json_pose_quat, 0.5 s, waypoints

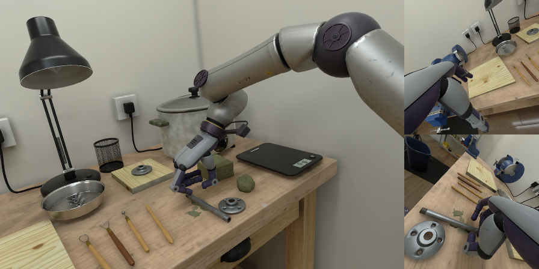R 572 -74 899, 0 1 -100, 10 99 1, 10, tips 17 28 113, 25 74 114, 6 36 98, -11 31 88. L 352 324 1143, 0 0 -100, -93 -37 0, 106, tips 17 12 136, 28 -115 137, 5 -116 138, -18 -116 134. Camera 58 182 1229, 83 -47 -30, -51 -85 -10
{"right": {"position": [0.572, -0.074, 0.899], "rotation": [0.002, 0.050, 0.999, 0.003], "gripper": 0.010, "thumb": [0.017, 0.028, 0.113], "index": [0.025, 0.074, 0.114], "middle": [0.006, 0.036, 0.098], "ring": [-0.011, 0.031, 0.088]}, "left": {"position": [0.352, 0.324, 1.143], "rotation": [0.002, 0.829, -0.559, 0.000], "gripper": 0.106, "thumb": [0.017, 0.012, 0.136], "index": [0.028, -0.115, 0.137], "middle": [0.005, -0.116, 0.138], "ring": [-0.018, -0.116, 0.134]}}

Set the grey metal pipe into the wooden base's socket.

{"right": {"position": [0.573, -0.074, 0.894], "rotation": [0.002, 0.051, 0.999, 0.003], "thumb": [0.017, 0.028, 0.112], "middle": [0.005, 0.036, 0.098]}}
